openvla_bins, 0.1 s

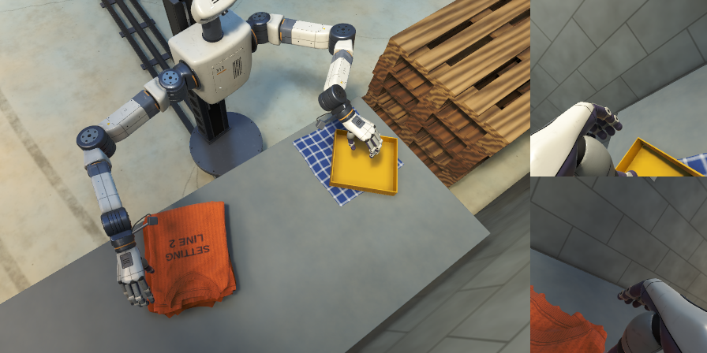R -354 334 992, 25 74 62, 22 58 -78, 94, tips 15 -8 124, 21 100 126, 4 102 125, -13 103 122, -28 100 104. L 347 -93 1145, 31 62 72, -70 -36 61, 60, tips 15 -9 124, 21 -84 125, 4 -84 125, -12 -85 122, -28 -87 109. Base. Camera 2006, 2 -40 -91

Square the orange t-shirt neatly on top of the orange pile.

133 126 129 129 125 125 229 128 128 127 128 127 128 128 128 128 128 128 128 128 128 128 128 128 128 128 128 128 161 128 128 128 128 128 128 128 128 128 128 128 128 128 128 128 128 128 128
